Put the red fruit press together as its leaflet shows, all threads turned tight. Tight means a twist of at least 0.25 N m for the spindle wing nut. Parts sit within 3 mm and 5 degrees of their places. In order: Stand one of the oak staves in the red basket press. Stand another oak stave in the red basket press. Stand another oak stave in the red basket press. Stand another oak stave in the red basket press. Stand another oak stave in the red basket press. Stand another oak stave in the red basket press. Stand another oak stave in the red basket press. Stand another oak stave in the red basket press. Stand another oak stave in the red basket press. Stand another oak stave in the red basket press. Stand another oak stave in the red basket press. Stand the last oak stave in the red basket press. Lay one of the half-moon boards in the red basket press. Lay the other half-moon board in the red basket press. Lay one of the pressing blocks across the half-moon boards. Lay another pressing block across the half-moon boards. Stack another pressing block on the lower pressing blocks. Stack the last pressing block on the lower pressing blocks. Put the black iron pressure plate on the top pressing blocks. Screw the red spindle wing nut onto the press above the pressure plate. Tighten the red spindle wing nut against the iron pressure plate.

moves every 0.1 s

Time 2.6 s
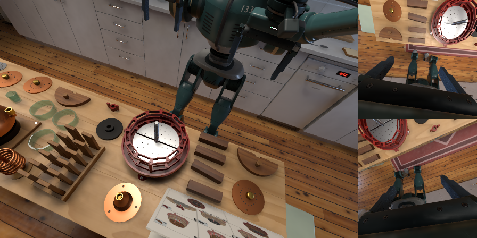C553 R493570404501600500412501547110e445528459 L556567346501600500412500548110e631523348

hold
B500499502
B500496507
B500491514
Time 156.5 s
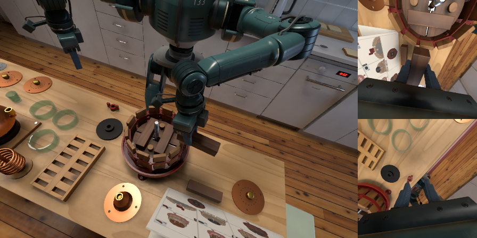C553 R417607388498600500446499584034e380560451 L521612316519598491544500590034e577546353

L456478511500498500500
L454483512500498500500
L452490512500497500500
L453500512500497500500
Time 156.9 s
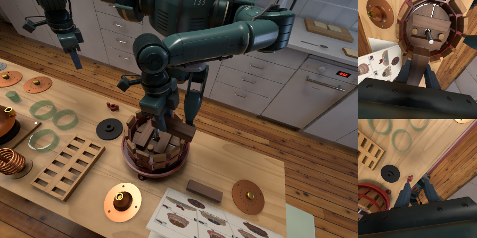C553 R417607388498600500446499584034e380560451 L502603322520598492540499592034e558544354

L460516510500498500500
L470529508500498501500
L482536504499498501500
L493538501499498500500
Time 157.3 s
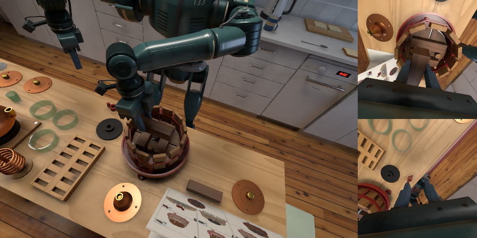C553 R417607388498600500446499584034e380560451 L486612326520598493537499593033e545551356

L498530501
L500518500
L500508500
hold
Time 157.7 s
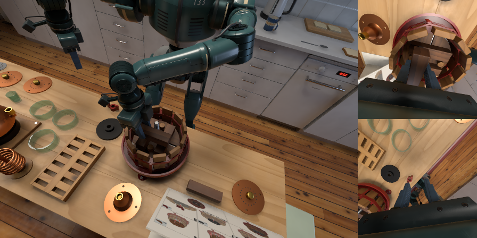C553 R417607388498600500446499584034e380560451 L485623327520598493536500593033e544556355

L500499500
hold
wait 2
L501504499
L502510499
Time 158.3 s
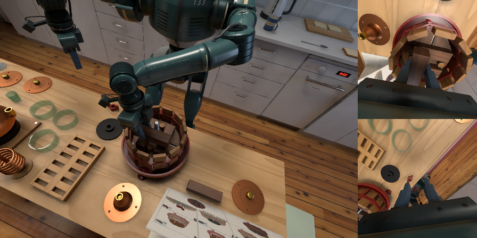C553 R417607388498600500446499584034e380560451 L485624326520598493536500593033e544556355

L502515499
L501517499
L500515500
L500511500
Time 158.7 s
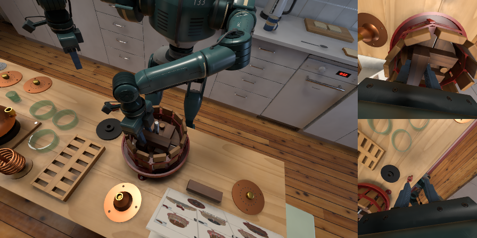C553 R417607388498600500446499584034e380560451 L486631326520598493536500593033e544559355

hold
hold
hold
L500502500501500500510
L500502500501500501509
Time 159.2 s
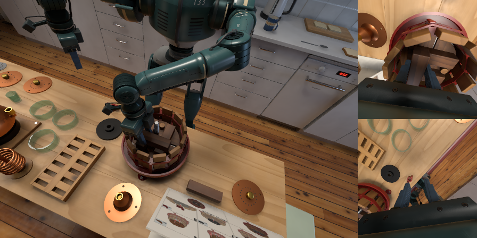C553 R417607388498600500446499584034e380560451 L486632326520598493536499593039e544560355

hold
hold
L500496500
L500489500
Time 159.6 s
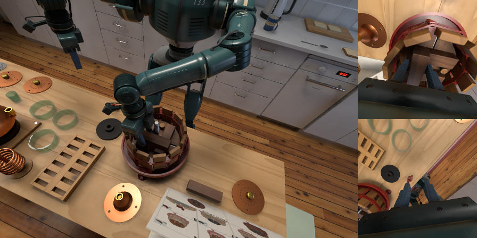C553 R417607388498600500446499584034e380560451 L486631326519598493536499593042e544560355

L500478500500500500504
L500466500
L501457499
L504452498
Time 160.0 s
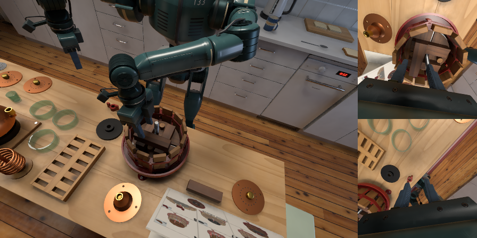C553 R417607388498600500446499584034e380560451 L486615326519598493535500593046e546553355

L512458493
L523472486
L533488479
L539505475
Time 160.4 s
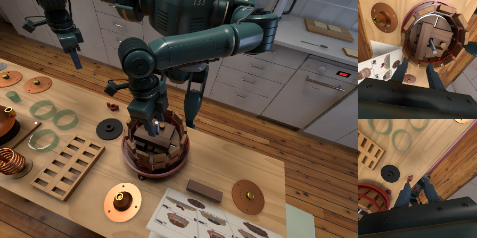C553 R417607388498600500446499584034e380560451 L497605318519598493535500593046e553546354

L541517474
L540525475
L538529476
L537532476
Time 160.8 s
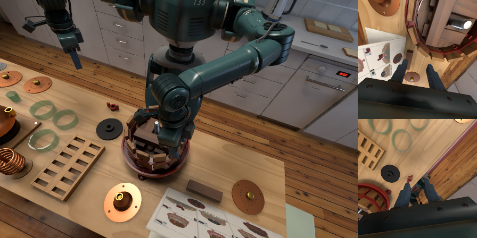C553 R417607388498600500446499584034e380560451 L512615309519598494536499593046e565551352

L535534477
L533535479499500500500
L531537480
L529540481
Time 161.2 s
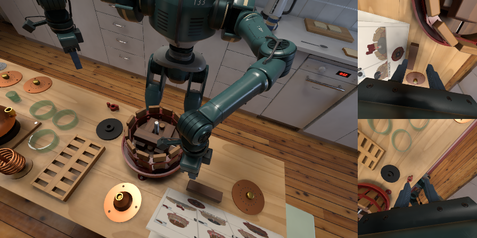C553 R417607388498600500446499584034e380560451 L528632298519598493536500593046e572560350

L526541483
L522540486
L514533491
L507523495
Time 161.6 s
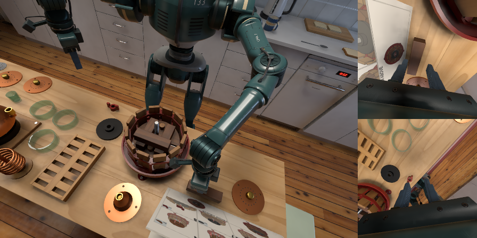C553 R417607388498600500446499584034e380560451 L536648293519598493536499593046e573570350

L502512498
L500505500
L500501500
hold
hold
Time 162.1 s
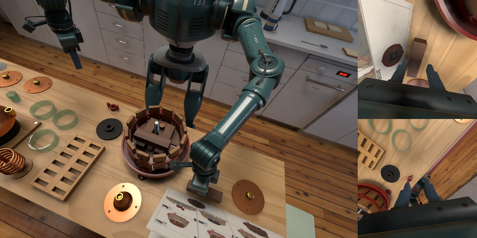C553 R417607388498600500446499584034e380560451 L536651292519598493536500593046e572572350

L499503500500500499494
L497507499
L496512499
L497514498
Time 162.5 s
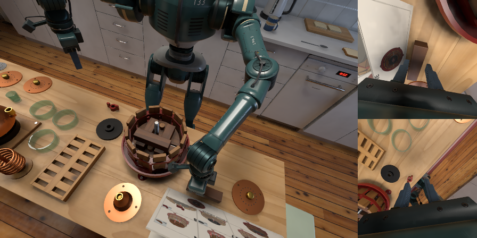C553 R417607388498600500446499584034e380560451 L535654292520598493536499593040e569574351

L498516499
L499516499
L500514500
L500510500499501500460
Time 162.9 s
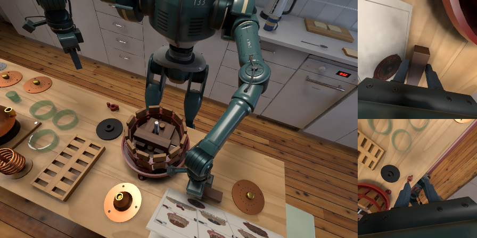C553 R417607388498600500446499584034e380560451 L535661292520598493536500593040e566579351

L500506500
L500503500500500500500
L500501500
hold
hold
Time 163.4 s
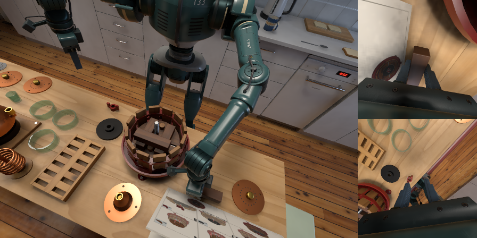C553 R417607388498600500446499584034e380560451 L535661291520598492536500593034e566579351

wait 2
L500494500
L500485501
L499471501e509478497
L497461503
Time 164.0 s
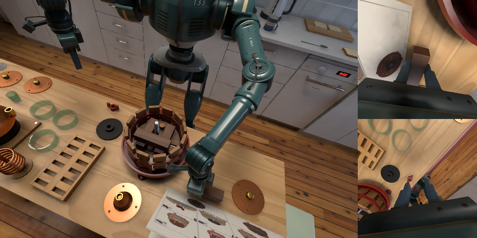C553 R417607388498600500446499584034e380561451 L535655292520598492536500593034e569575351

L496453505
L493451508
L490450511
L487452515
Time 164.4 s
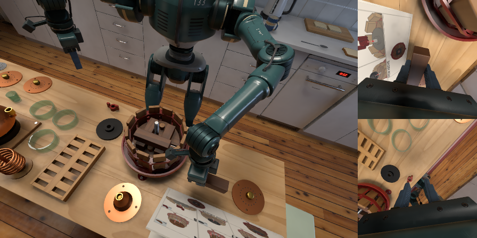C553 R417607388498600500446499584034e380561451 L532634295520598492536500593034e574562350

L484454519
L480457522
L477460526
L474465530
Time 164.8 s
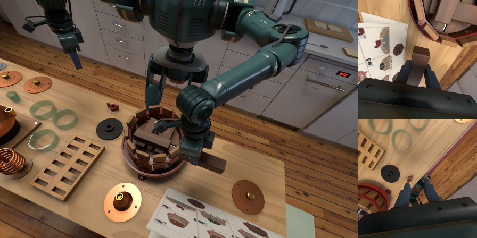C553 R417607388498600500446499584034e380561451 L525617303520598492536500593034e574550352

L471470532
L470476534
L468483537
L467489538
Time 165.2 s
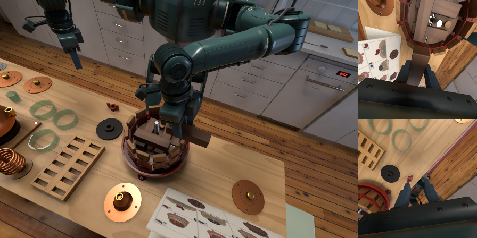C553 R417607388498600500446499584034e380561451 L511604320520598492536500593034e570544353

L466496538e477491503
L466505538
L469516535
L473526531
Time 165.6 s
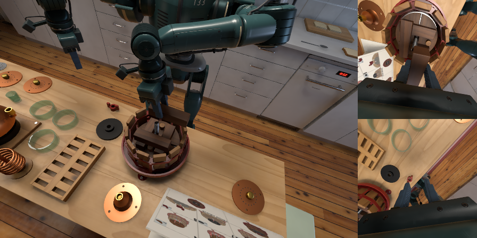C553 R417607388498600500446499584034e380561451 L497606337520598492536500593034e559542355

L482535521
L491538510500500499500
L497529503
L499518501
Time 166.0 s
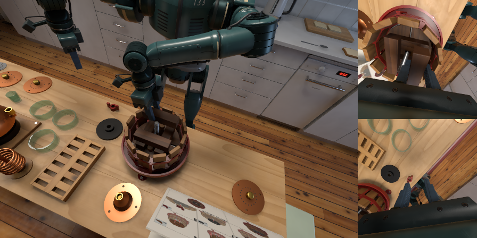C553 R417607388498600500446499584034e380561451 L492621343521597492536500593034e553549354

L500508500
hold
hold
L500500500
L500501500
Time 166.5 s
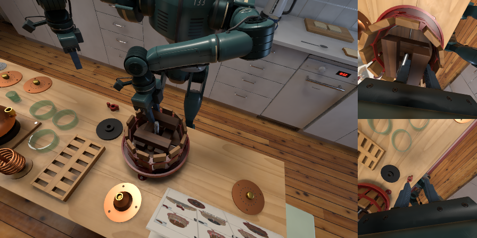C553 R417607388498600500446499584034e380561451 L492623343521597492536500593034e553550354

L500505500501500501500
L501509500501499502500
L501514499
L500516499500500501500
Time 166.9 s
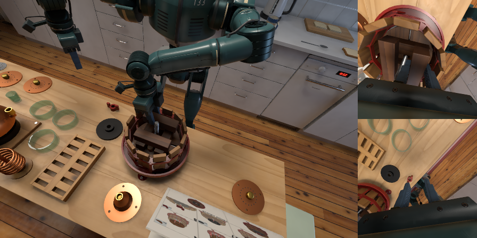C553 R417607388498600500446499584034e380561451 L492627343519598493535500594034e554552353

L500514500
L500510500
L500506500
hold
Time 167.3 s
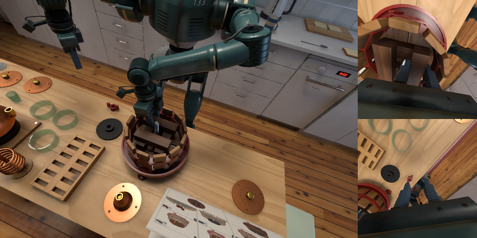C553 R417607388498600500446499584034e380561451 L492631343519598493535500594034e553555353

hold
L501503500500500500510
L501503500500500500509
hold
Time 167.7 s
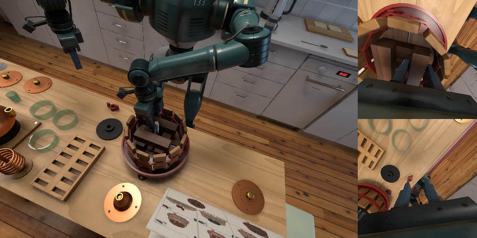C553 R417607388498600500446499584034e380561451 L492632343519598493535500594043e553555353

hold
R500501499500500500526 L500499500
R503505496 L499494500
R506511492 L500486500
R512521485e501494481 L500473500
